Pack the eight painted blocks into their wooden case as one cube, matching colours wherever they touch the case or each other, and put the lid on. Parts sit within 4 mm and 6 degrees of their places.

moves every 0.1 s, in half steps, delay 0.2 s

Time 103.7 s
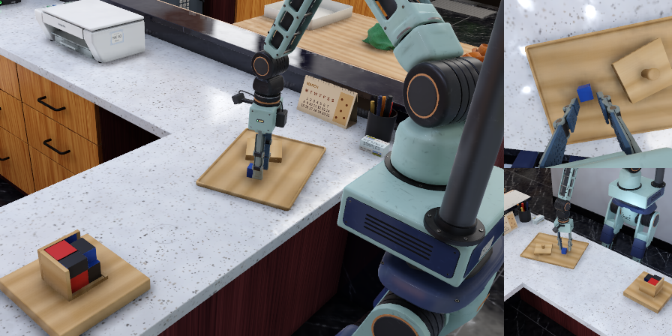C531 R521685563499600500529500596043e554539534

R500500500500500500475
hold
hold
hold
hold
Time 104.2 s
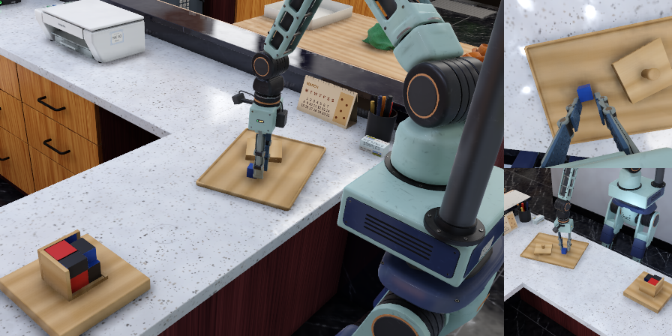C531 R521685563499600500529500596027e554539534

hold
R500496500
R500476500
R498452498e523466486
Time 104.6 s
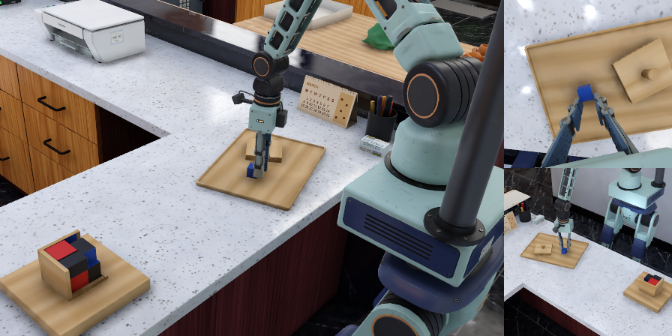C531 R521685563499600500529500596027e554539534

R495428489
R488418479
R470432453
R452460427498504500500
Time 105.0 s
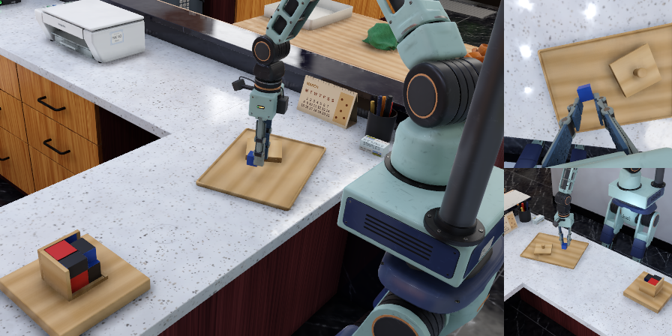C531 R520673561499600501529500596027e557532530

R444480413500506500500
R442486406500508500500
R444488409498510500500
R444488411498510500500
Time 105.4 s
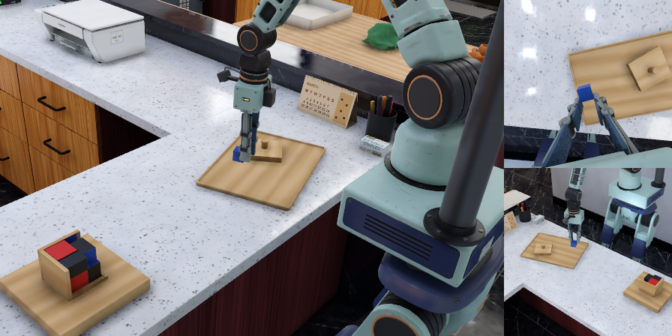C531 R510665545499600501532500595027e554523519

R444490411498510500500
R442488408500512500500
R442488408500512500500
R442488406498510502500
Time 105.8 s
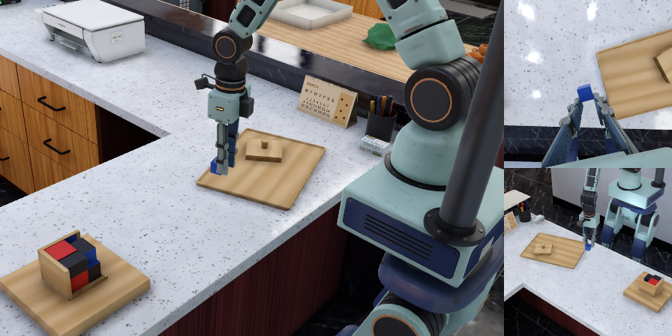C531 R498662525499600500540500592027e545520507

R442488410498510502500
R442488408498510500500
R444490409500510500500
R442492408500510500500
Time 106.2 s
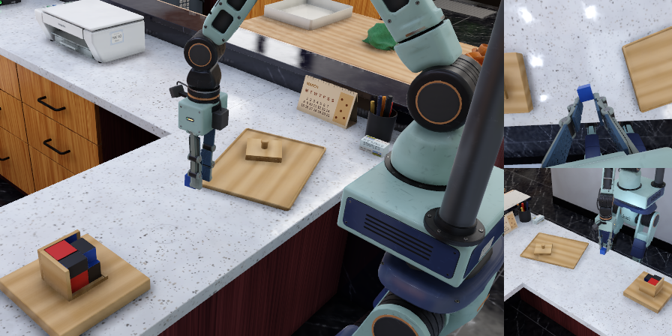C531 R485659505499600500548501588027e537519495

R442494408500510502500
R440496408498512502500
R442496406498512500500
R444498409500510500500
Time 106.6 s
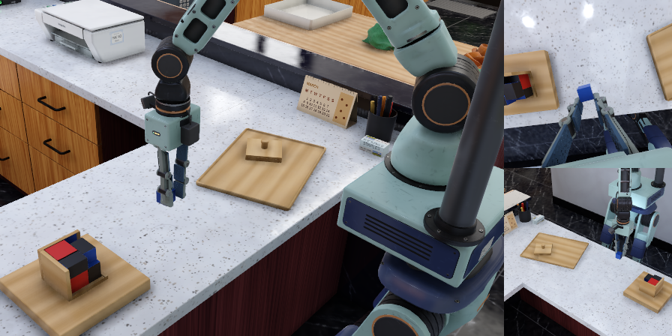C531 R473658484499600500554501584027e530520483

R442502408500510502500
R444502409500510502500
R444502413500508502500
R446502415500506502500
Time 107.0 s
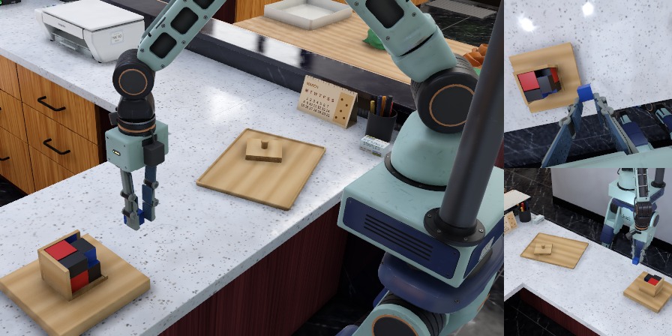C531 R460658464500600499561501579027e523525472

R458502432
R470502453
R486500479
R497500494
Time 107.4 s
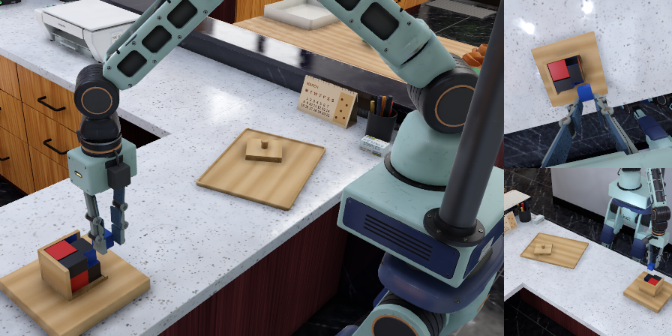C531 R450658447500600500564500577027e517532461

hold
hold
R500514504498502498500
R497528506
